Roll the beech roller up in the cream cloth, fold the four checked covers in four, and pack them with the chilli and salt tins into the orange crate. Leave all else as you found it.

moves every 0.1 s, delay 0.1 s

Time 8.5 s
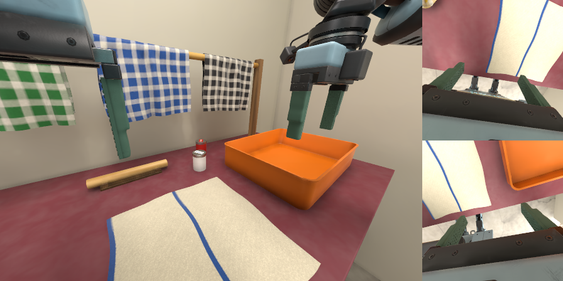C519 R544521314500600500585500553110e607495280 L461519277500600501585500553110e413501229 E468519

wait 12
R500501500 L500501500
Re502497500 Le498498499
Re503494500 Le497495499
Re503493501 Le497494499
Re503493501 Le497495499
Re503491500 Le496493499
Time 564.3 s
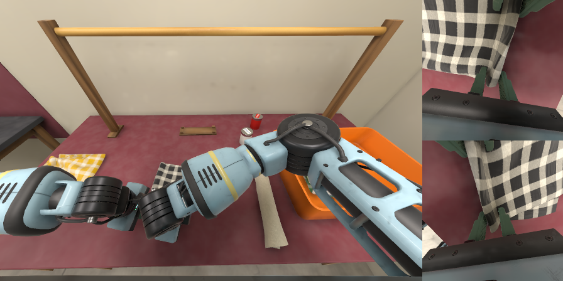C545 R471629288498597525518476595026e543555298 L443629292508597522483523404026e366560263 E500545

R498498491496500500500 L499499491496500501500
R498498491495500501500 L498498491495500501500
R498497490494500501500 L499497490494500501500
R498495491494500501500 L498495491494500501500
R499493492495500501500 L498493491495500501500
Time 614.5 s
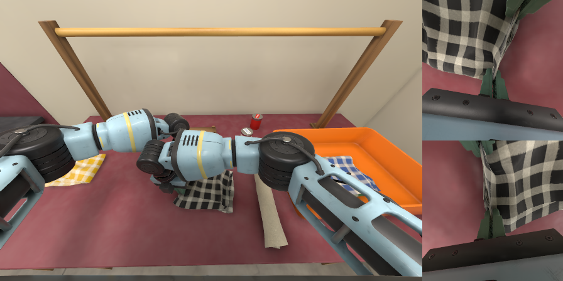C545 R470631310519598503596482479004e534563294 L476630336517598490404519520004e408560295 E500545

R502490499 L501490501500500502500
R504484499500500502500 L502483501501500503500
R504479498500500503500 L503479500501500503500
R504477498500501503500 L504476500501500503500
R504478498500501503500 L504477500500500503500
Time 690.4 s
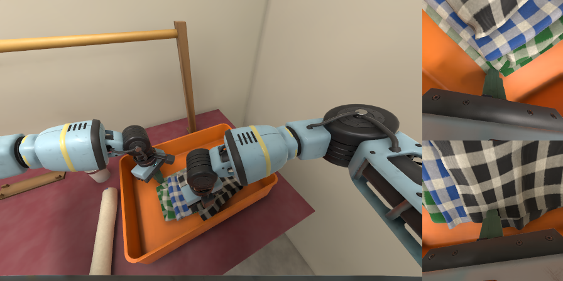C545 R490628299498600502588501548000e565551300 L446630320509599496462500408000e381554281 E500545

hold
R500497500499500499500 L499499500
R500494500 L499496500
R500490501498500499500 L500491500
R500489500 L500487500
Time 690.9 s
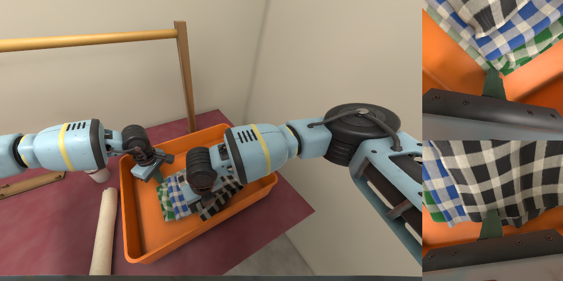C545 R490626298499600501588500548000e565550300 L446629320509599496462499408000e380553281 E500545

R500489499498500499500 L500486500500502500500
R500490498497500499500 L501487500500505500500
R501490498496500499500 L504487500500509500500
R502491497496499498500 L507487499500512500500
R502492495496499498500 L511487498500514501500
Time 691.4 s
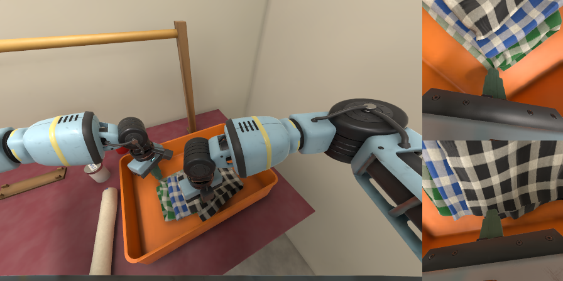C545 R491621298501600496588501547000e565548300 L447622320509599495455500411000e380551281 E500545

R502492493496500498500 L515488498500515501500
R503493492495500498500 L519488498500515500500
R504494491495500498500 L521489497500514500500
R504494489495500498500 L524489497500514500500
R504494489496500498500 L526489497500514500500
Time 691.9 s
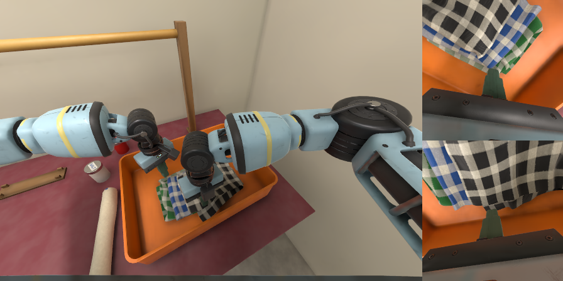C545 R492616294505599487588502548000e565547300 L457615319506600493431499428000e388548287 E500545

R504496491497500498500 L522491497500511500500e517493510
R502499493498500499500 L515495498501508500500
R501500496 L508498499
hold
hold
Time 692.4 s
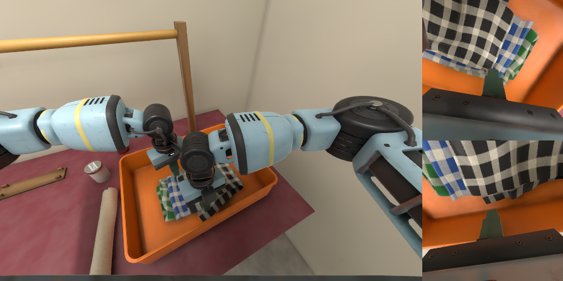C545 R493615290507598483588502548000e565547300 L465612318505600493421499439000e394546290 E500545

hold
hold
R499507499 L501506499499500499500
R498514498e496505501 L503513499497500498500
R498519497e496507501 L505519498496500498500
R498521497501500500500 L506521498496500497500
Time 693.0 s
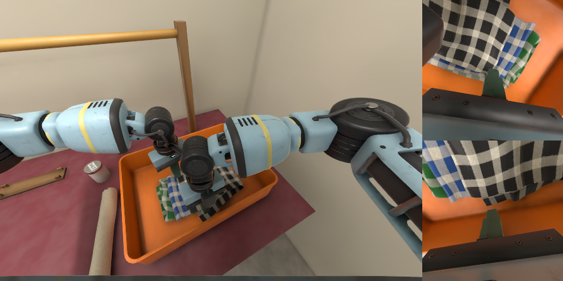C545 R493619289507598483588502548000e564548300 L467616317507599489421499439000e395549290 E500545

R498520498 L505519498497500497500
R499518498 L503517498498500498500
R500514499500500501500 L502513499499500499500
R500511499 L501510500
R500508500 L501508500
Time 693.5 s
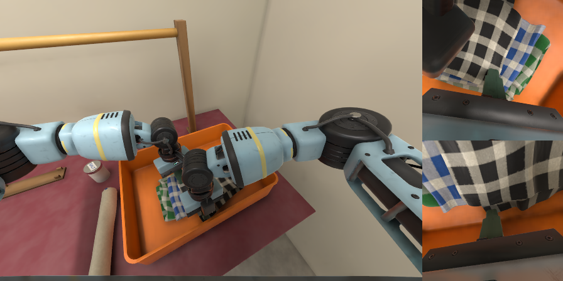C545 R492628288506598484588503548000e563552299 L468624316510598486421499439000e396554290 E500545

R500506500 L500507500
R500505500 L500505500
R500504500 L500503500
R500504500 L500502500
hold
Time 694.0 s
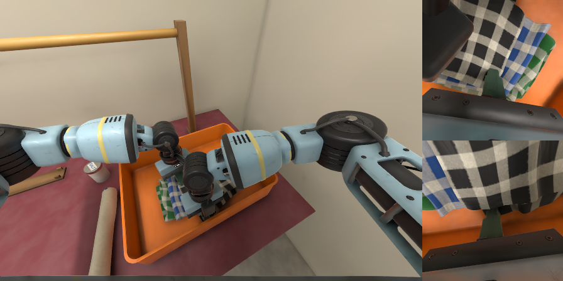C545 R492630288506599484588502548000e563554300 L468627317510599486421499439000e396555291 E500545

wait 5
L500501500
R500503500 L500502500
R500502500
R500502500500501500500 L500502500
R500502500500502500500
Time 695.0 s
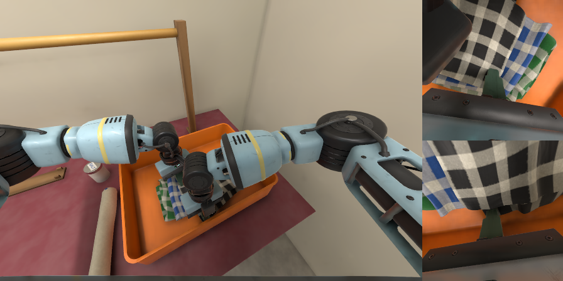C545 R492630288506598484588502548000e563554299 L468627316510599486421500439000e396556291 E500545

R499502500500503499500
R497502499500503499500
R495502499500503500500
R494501499500503500500
R494501499500504499500
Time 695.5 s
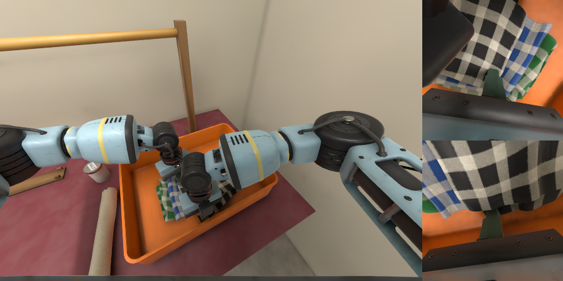C545 R490630288506599484590501543000e561554299 L468627316510599486421500439000e396556291 E500545

R492502498500504499500
R491501498500503500500
R490501498500503500500
R490501499500503499500e489498499
R491501498500503499500
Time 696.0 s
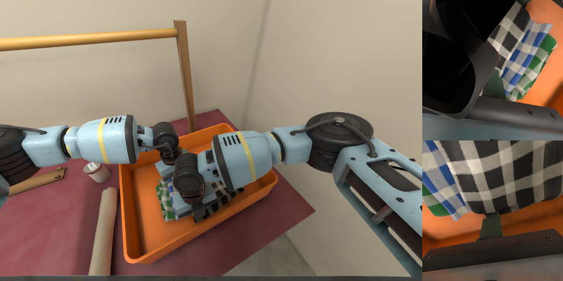C545 R486630287506599484593500537000e558555299 L468627316510599486421500439000e396556291 E500545

R493502499
hold
R499501500
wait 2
R500499500 L500499500
R500496500 L500496500
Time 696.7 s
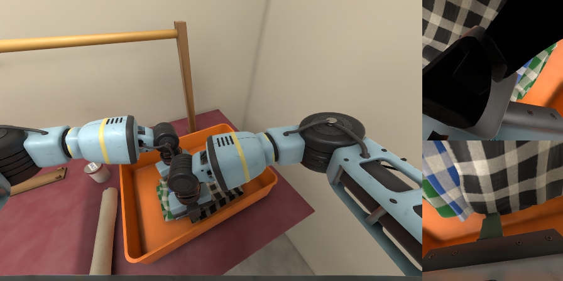C545 R484630287506598484594500535000e554555299 L468628317510599486421500439000e396556291 E500545

R500491500 L499491500
R500485500 L499486501
R500481500501500501500 L498482502500500501500
R501479502502500501500 L495480502
R502475505503499501500 L490477504501500502500
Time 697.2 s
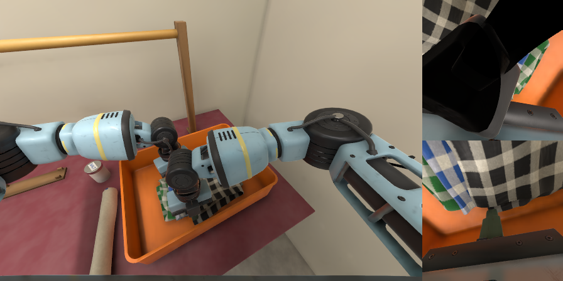C545 R484625287506599484594500535000e556552300 L468622317510599486421499439000e396553291 E500545

R502470509504499502500 L483473506502500503500e490481495
R502465513504498502500e508475500 L476469508502500503500e486478492
R503463515504498502500 L472468509502500503500
R503469513503499501500 L475473509
R502478509502500501500 L482480507501500502500
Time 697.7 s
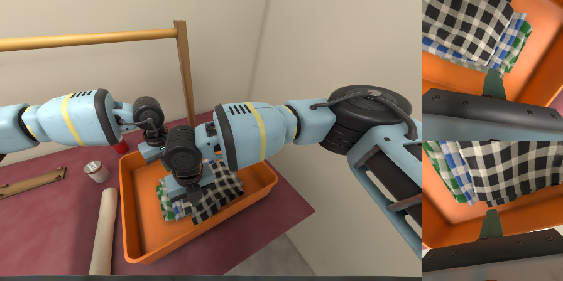C545 R486605293502600492593501538000e561539299 L456605320505599490421498439000e388542286 E500545

R501488505 L490490503
hold
L500500500
hold
hold
hold
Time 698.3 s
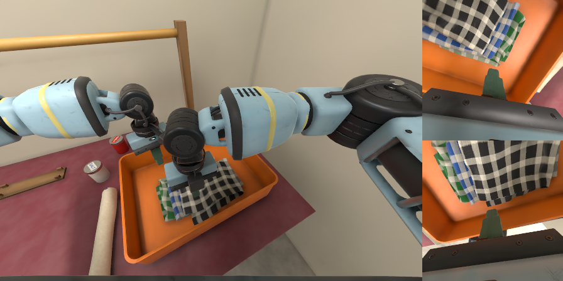C545 R486601295502600493593501538000e561537299 L453601322504599490421497439000e387541285 E500545

R489501497501500500500 L505501509501502500500
R478501493501500501500 L511501519501503500500
R469500491502499503500 L517501526502504501500
R464500492502500504500e469498497 L522501529503505501500
R465502494502500503500e469498496 L526502526504505501500
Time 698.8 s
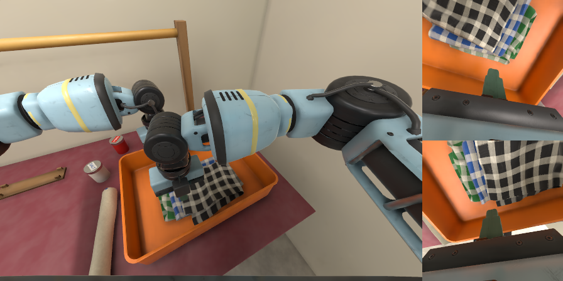C545 R476601292499600495592503538000e554538299 L458601330502600492418497443000e393541289 E500545

R469504497502500503500e475504497 L527504521503505501500
R473510500501500503500e477508497 L528512517503504501500
R474514504501500503500e480511497 L529516515503503500500
R476520508e480514496 L528523514503503500500
R479525509501500502500 L526530512502503501500
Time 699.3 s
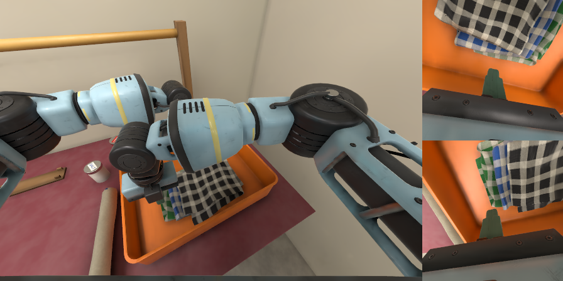C545 R460606292495600498592506538000e540540297 L473606341501600497414499449000e410543296 E500545

R484521510 L522524510502503501500
R491517508501500502500 L515519506501502500500
R496509505 L507509503
L502503500501500500500
L500500500
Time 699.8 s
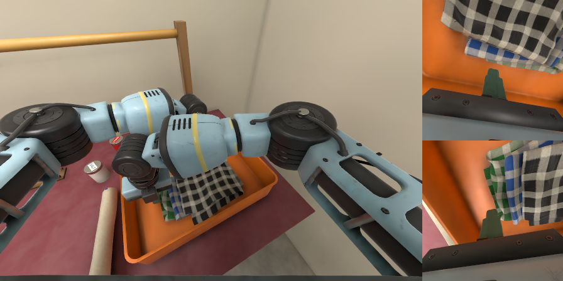C545 R454615296492600499592508538000e534548296 L481617344499600499412499452000e422550299 E500545

hold
hold
hold
R500508500 L501508500
R500517500 L502517500
R500524500 L502523499
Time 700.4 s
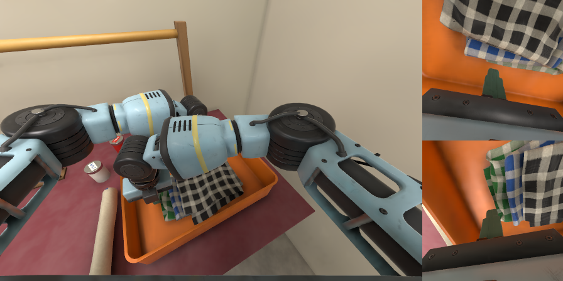C545 R454617296492600499592508538000e534548296 L482619345499600500412499452000e422550299 E500545

R500525500 L502524499
R500521500 L502520499
R501516501e498506499 L501514500
R500511501 L500510500
R500508500 L500508500
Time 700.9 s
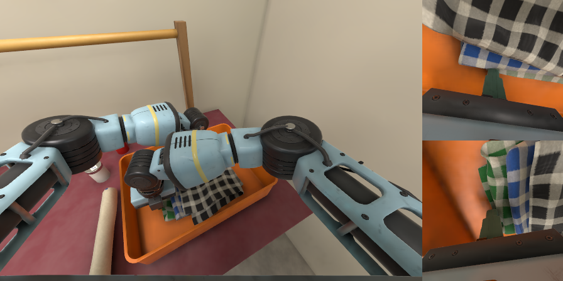C545 R454628296492600499592507538000e533555295 L482629345499600500412499452000e424556299 E500545

R500506500 L500505500
hold
hold
hold
R501501501503500501500
R501501500506500502500
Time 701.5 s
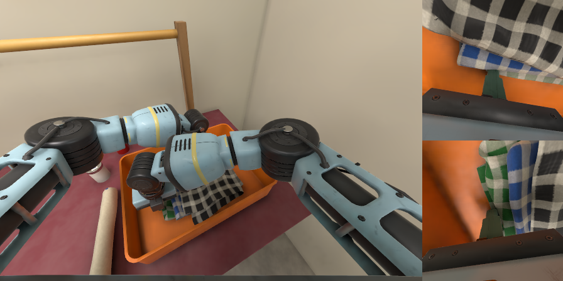C545 R454630296492600500592507538000e533556295 L483630345499600500412499452000e424557299 E500545

R501501500507501503500
R500501500507501503500
hold
R500502500501500501500
hold
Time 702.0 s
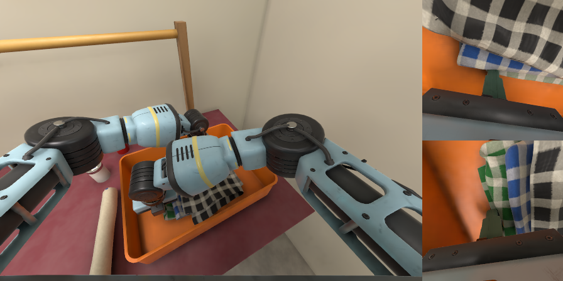C545 R454630296488599510592507538000e534554296 L482630345499600500412499452000e424557299 E500545

hold
L501503500
L503503500
L506503501
L508503501
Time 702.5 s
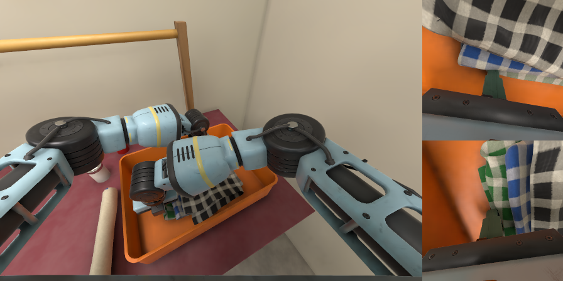C545 R454630296488599510592507538000e534554296 L484630345499600500412499452000e425557299 E500545

L509503501
L508503501
L508503501
L508503501
L507503501
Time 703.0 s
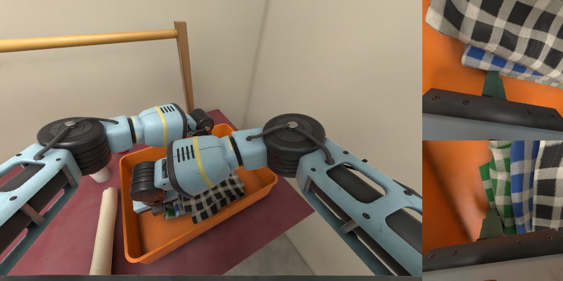C545 R454630296488599510592507538000e535554296 L487630346499600500412499452000e429558300 E500545

L505503501
hold
hold
hold
R500498500 L501499500
R500493500498500499500 L501495500
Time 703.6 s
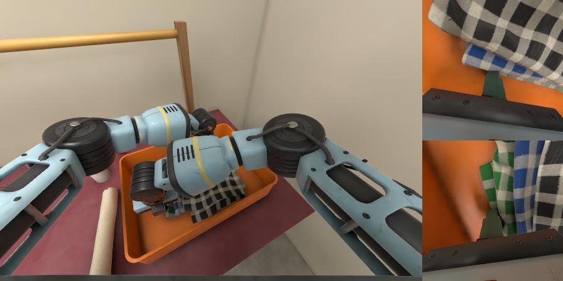C545 R454630296488599510592507538000e534554296 L489630346499600500412499452000e431558300 E500545

R501485500 L501487500
R502477499498499498500e502485501 L500477500
R503467499497498497500e501479501 L498467501500498500500
R504459499497497496500e500475500 L496459502500497500500
R506454498497497495500 L493454502500497500500
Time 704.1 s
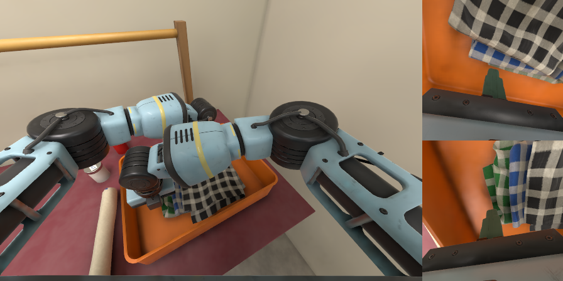C545 R455617296491599506591506540000e535547296 L489618346499600500413499450000e429553300 E500545

R508454498498496495510 L492453502500496500510
R509463499498495495506 L490463502499495500506
R509474499498493496503 L489473503499494500508
R510484500499489498500 L486483503500491500500
R513489501500486499506 L484489502500488500504
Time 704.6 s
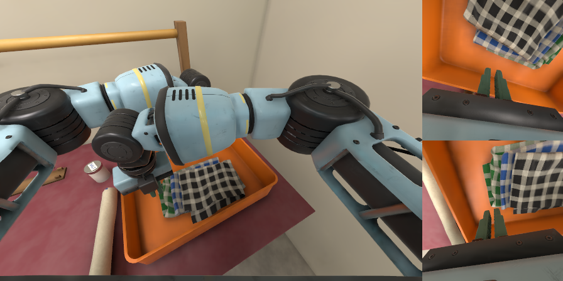C545 R460598295498600501587501549008e537537296 L484598347500600499418499443010e424542299 E500545

R516492501500484499500 L481492501500487501500e486491497
R518494502500484500505 L478493501500487501507
R521495503500484500500 L475494500500487500500
R522496504500484499505 L474496498500487500505
R523496506500484499500e521495502 L473496496500487500500
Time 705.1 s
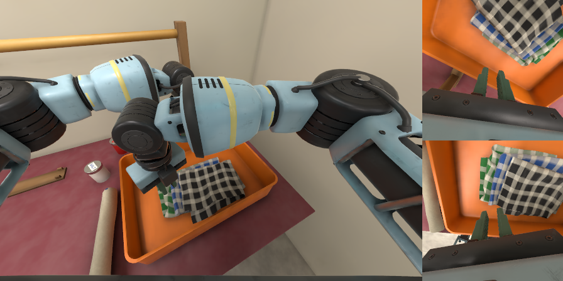C545 R469594296499600501569500573024e546535298 L472594347500600500435500424024e415538297 E500545

R524496508500484500512 L472496493500487500512
R525496514500484500500 L470496489500486500500
R526498521500484500512 L468497484499485501512
R527497532501484500500 L465496478500485501500
R527498539501485499506 L464497473500485500506
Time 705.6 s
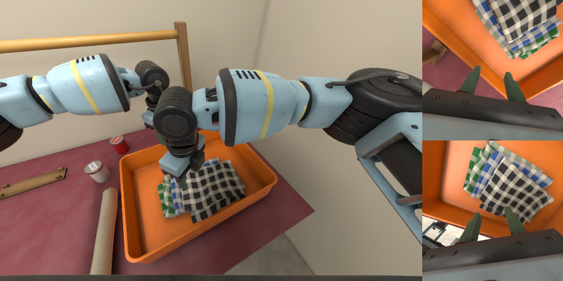C545 R485592306498600502541499591048e562536299 L454592340499600500459500409048e396536290 E500545

R522498534500488499500 L470498476500488500500
R515499525500492500500 L479499483499492500500
R509500514500496500500 L489500491499496500500
L497500497
R500500500
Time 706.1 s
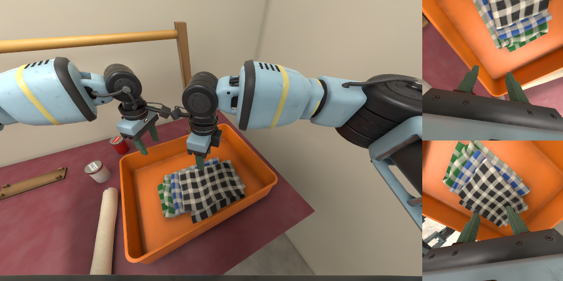C545 R492592318498600501529499596054e568537299 L444592332500600500472500404055e385536283 E500545

hold
hold
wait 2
R499500499
hold
hold
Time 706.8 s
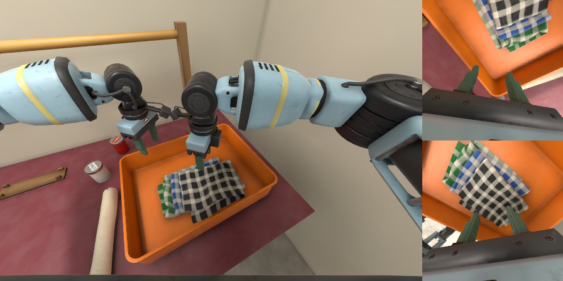C545 R492592317499600501529499596054e567537299 L444592332500600499472499404055e385536283 E500545

hold
B500501501
B499503502
B498507504
B497511506
B496515508
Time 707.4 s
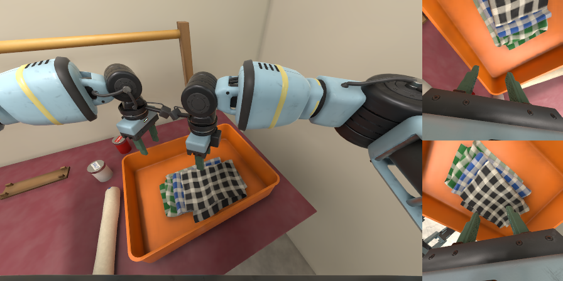C545 R492592317498600501529499596054e568537299 L444592332500600499472499404055e385536284 E500545

B495518510
B494521512
B494524513
B493526515
B492529517
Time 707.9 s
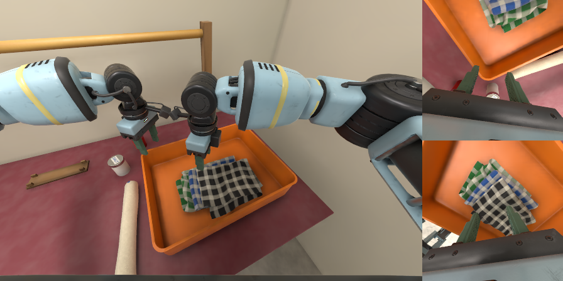C545 R492592317499600501529499596054e567537299 L444592332500600499472499404055e385536283 E500545

B491532518
B491534519
B490535520
B489536521
B489537522
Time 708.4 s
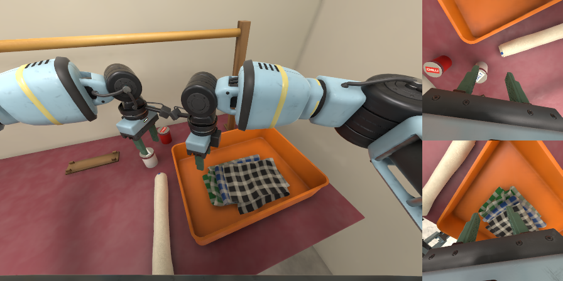C545 R492592317499600501529499596054e567537299 L444592332500600499472499404055e385536283 E500545

B489538522
B489539522
B489539522
B490539522
B490538522
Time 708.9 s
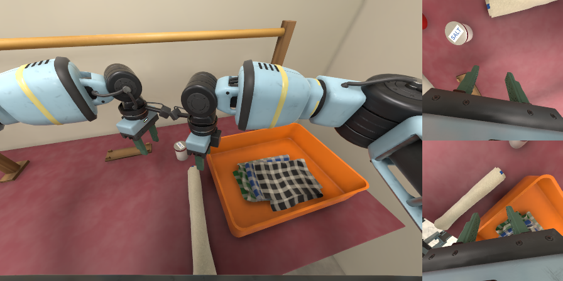C545 R492592317499600501529499596054e570537299 L444592332500600499472499404055e388536285 E500545

L500500500 B490536521
B490535520
B490533519
B491531518
B492529517
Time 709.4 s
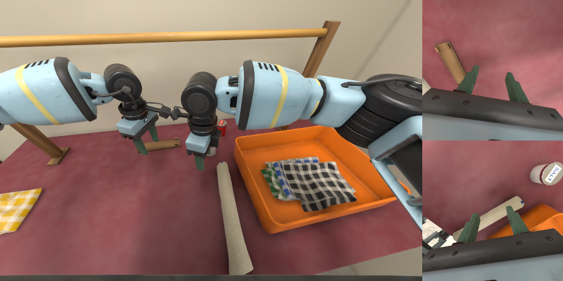C545 R492592317499600501529499596054e567537299 L444592332500600499472499404055e385536283 E500545

B493527515
B494524513
B494521512
B495518510
B496514508
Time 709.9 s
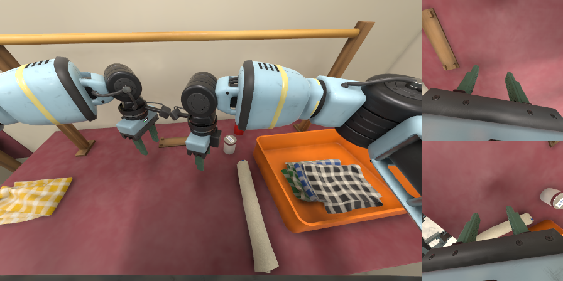C545 R492592317499600501529499596054e567537299 L444592332500600499472499404055e385536283 E500545

B497510506
B498507504
hold
B500502501
B501504502
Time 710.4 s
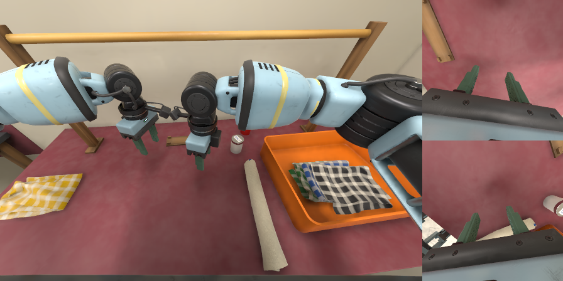C545 R492592317499600501529499596054e568537299 L444592332500600499472499404055e385536283 E500545

B501508504
B502512506
B502515509
B503518510
B503521512
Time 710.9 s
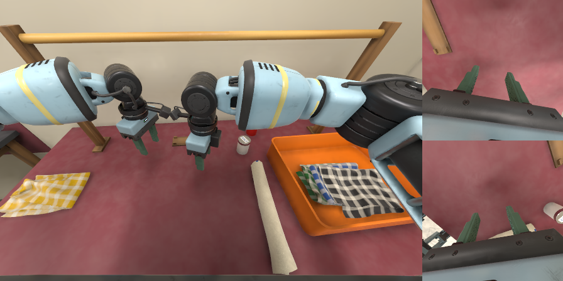C545 R492592317499600501529499596054e569537298 L444592332500600499472499404055e386536284 E500545

B504525513
B504528515
B505530516
B505532517
B505534518
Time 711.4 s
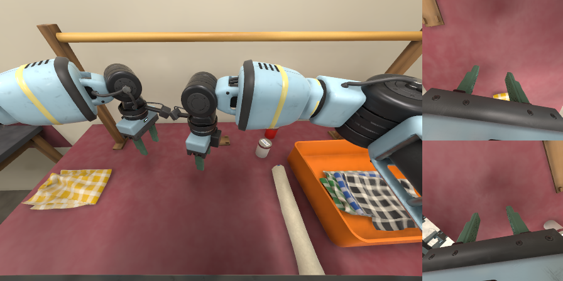C545 R492592317499600501529499596054e567537299 L444592332500600499472499404055e385536283 E500545

B505535519
B505537520
B505538521
B506539521
B506539521
